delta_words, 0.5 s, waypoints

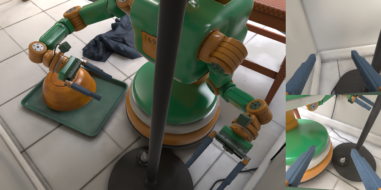R -127 567 476, 87 41 -26, -29 0 -96, 80. L 156 563 182, -70 28 -66, -68 3 74, 80. Camera 898, 1 79 61, 100 -1 0

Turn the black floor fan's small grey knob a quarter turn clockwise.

R down 12 L down 12 away 1 tipaway 0
